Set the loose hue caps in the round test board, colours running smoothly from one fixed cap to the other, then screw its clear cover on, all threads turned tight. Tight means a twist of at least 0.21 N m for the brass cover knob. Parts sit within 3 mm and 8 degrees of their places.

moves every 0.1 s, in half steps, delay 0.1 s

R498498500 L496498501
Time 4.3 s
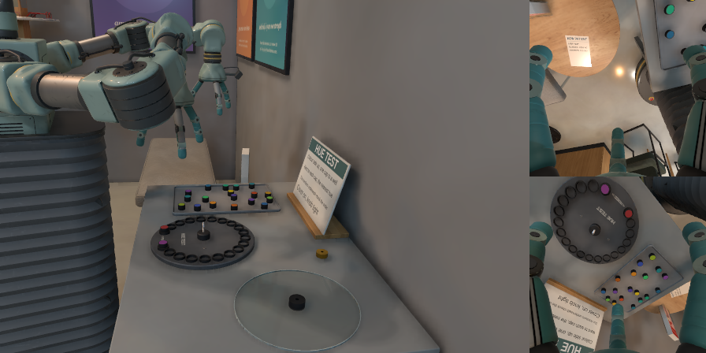C519 R451560476500600500460500592142t500418647i571541647m429541647e452522410 L459558596500600500540500408142t500582647i571459647m429459647e391502615

B500498496
B502495485
B503490470
B504484456
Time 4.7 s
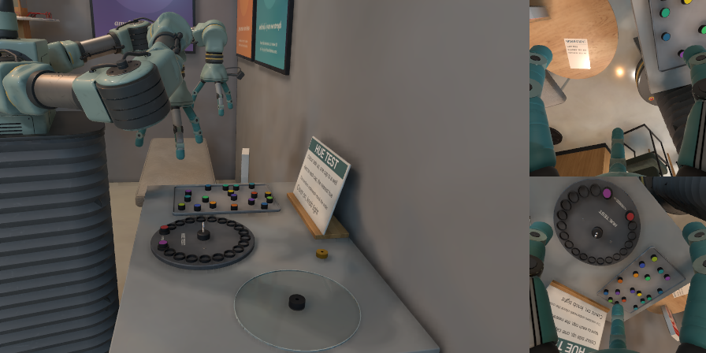C519 R451559471500600500464500593142t500418647i571541647m429541647e449522403 L465558590500600500536500407142t500582647i571459647m429459647e398502611

B506479445
B507476436
L499496496 B506474429
B506473427
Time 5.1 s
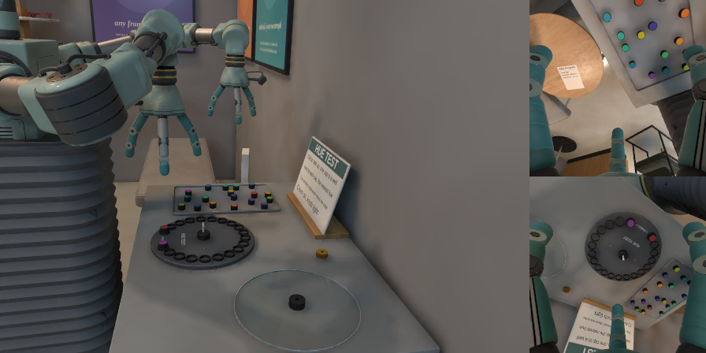C519 R451560442500600500482500598142t500418647i571541647m429541647e435522377 L486558556500600500518500402142t500582647i571459647m429459647e423502590

B507474428
B506475432
B505478440
B505482451
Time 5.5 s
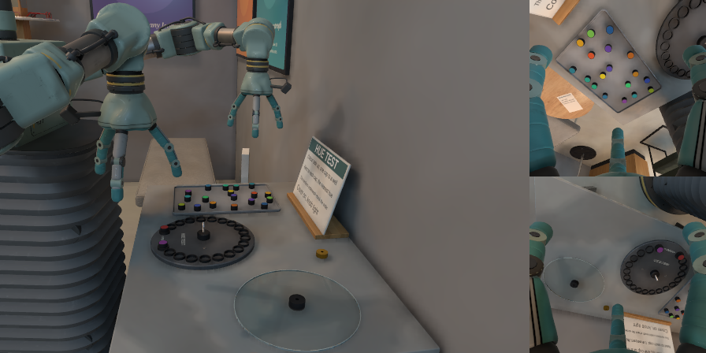C519 R443560411500600500502500600142t500418647i571541647m429541647e415522351 L500558516500600501498501400142t500582647i571459647m429459647e446502563

B504487463
B502492477
hold
hold
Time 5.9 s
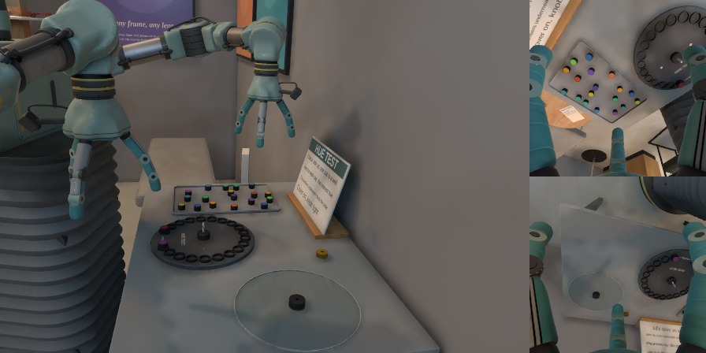C519 R438560401500600500510500600142t500418647i571541647m429541647e407522343 L504558501500600501490501400142t500582647i571459647m429459647e453502552

hold
hold
hold
R498498498
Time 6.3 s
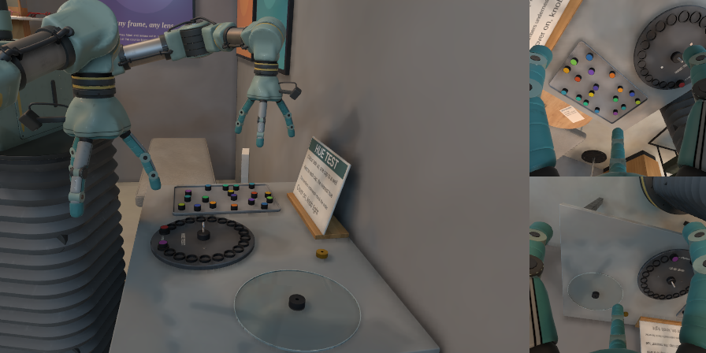C519 R439560401500600500510500600142t500418647i571541647m429541647e406522343 L504558502500600500490500400142t500582647i571459647m429459647e453502551

hold
hold
R498496502t500502500i499499500m501499500 L496498513t500498500i498501500m502501500
R498496498500498500500t500510500i492495500m508495500 L496498523500496500500t500490500i491505500m509505500
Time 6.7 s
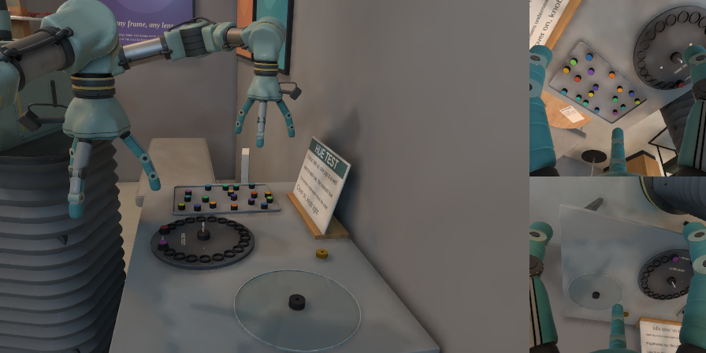C519 R438560401500600500510500600142t500419647i571541647m429541647e406522343 L503558502500600500490500400142t500582647i571459647m429459647e453502552

R497494494500496500500t500512500i490494500m510494500 L492498538500494500500t500488500i490506500m510506500
R495494493500494500500t500511500i491495500m510495500 L490498548500494500500t500489500i490506500m510506500
R494494491500494500500t500507499i491495499m509495499 L490502563498492500500t500492500i491505500m509505500
R494496489500494500500t500506500i491495500m509495500 L490508571498492500500t500494500i490506500m510506500
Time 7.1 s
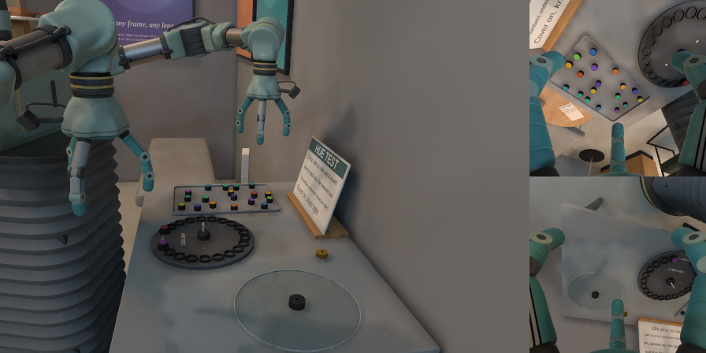C519 R438559400500600500507500600120t500432647i559534647m441534647e405522342 L503558509500600500494500400120t500568647i559466647m441466647e451502558

R494496489500494500500t500505500i491495500m509494500 L489516575500490500500t500495500i490506500m510506500
R494496487500492500500t500506500i490494500m510494500 L489522575500490500500t500495500i490505500m510505500
R494496487500492500500t500507500i490494500m510494500 L490528573500488500500t500494500i490506500m510506500
R495496485500492498500t500508500i490494500m510495500 L490534571500488500500t500492500i490506500m510506500
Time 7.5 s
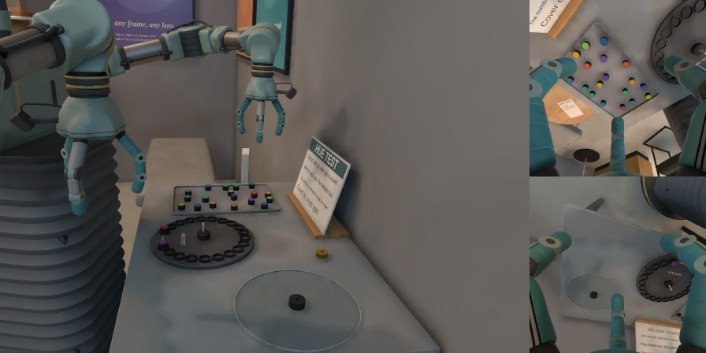C519 R437559397500600500503500600098t500439647i548527647m453527647e402521341 L501562522500600500500500400097t500561647i547473647m453473647e447504568

R496496487500492498500t500508500i490494500m510494500 L489540567500488500500t500491500i490506500m510506500
R496496487498490498500t500508500i490494500m510494500 L490544563500488500500t500491500i490506500m510506500
R494496487498490500500t500508500i490494500m510494500 L490548559500488500500t500491500i490506500m510506500
R493496485500490500500t500508500i489494500m511494500 L491552554500488500500t500492500i489506500m511506500
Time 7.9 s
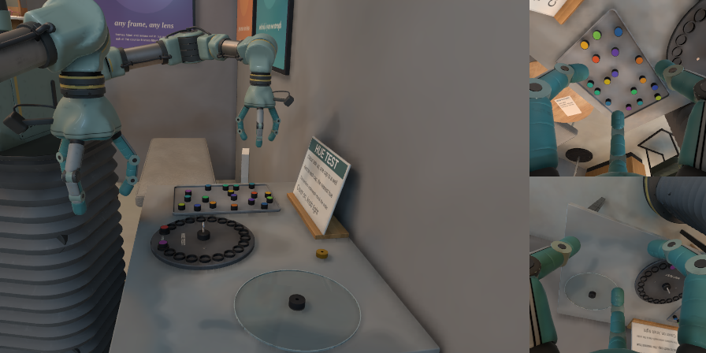C519 R437559395500600500497500600074t500449647i536521647m464521647e400521339 L500569533500600500507500400072t500551647i535480647m465480647e444509576

R493498485500490500500t500511500i489494500m511494500 L492556550500488500500t500489500i489506500m511506500
R495498485500490500500t500512500i494497500m505497500 L492560546500486500500t500488500i489506500m511506500
R495498485500492500500t500512500i495497500m505497500 L493564540500486500500t500488500i490506500m510506500
R496498487500492500500t500512500i497498500m503498500 L492566538500488500500t500487500i495503500m505503500
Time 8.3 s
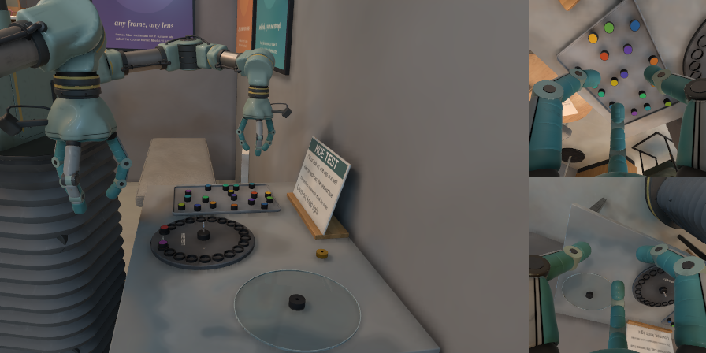C519 R436559392500600500492500600051t500462647i527516647m473516647e397521338 L499580541500600500515500401045t500537647i523486647m477486647e441515582

R494498487500492500500t500502500i495497499m505497499 L494568534500488500500t500487500i496503500m504503500
R494498487500490500500t500509497i486492495m514492495 L495570529500488498500t500495499i497502499m503502499
R493498485500492500500t500502499i498499499m502499499 L496572523502488498500t500494498i490506496m510506496
R495498485500492500500t500510497i491495496m509495496 L496572521500488500500t500496500i499500500m501500500
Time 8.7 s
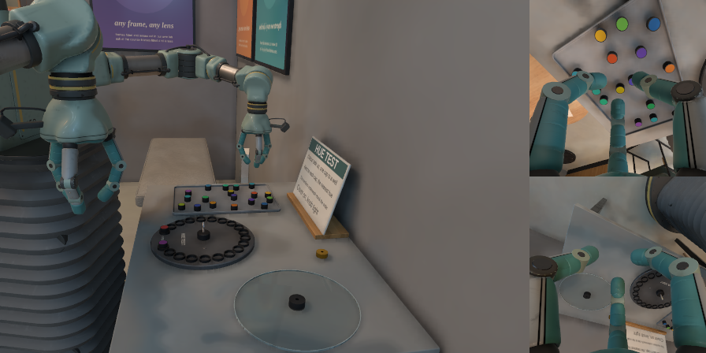C519 R436559390500600500486500599031t500471645i518510644m482510644e395520337 L498592546500600500522500402029t500527646i518490646m482490646e440522585

R495496485500492500500t500500501i507504502m493504502 L494568515500490500500t500494499i494503498m506503498
R496496487500492500500t500501500i500500501m500500501 L496564511500490500500t500489496i489506494m511506494
R494498489500494500500t500498502i507504503m493504503 L497554507500492500500t500499500i501500500m499500500
R495498493500494500500 L499544504500492500500i506496502m494496502
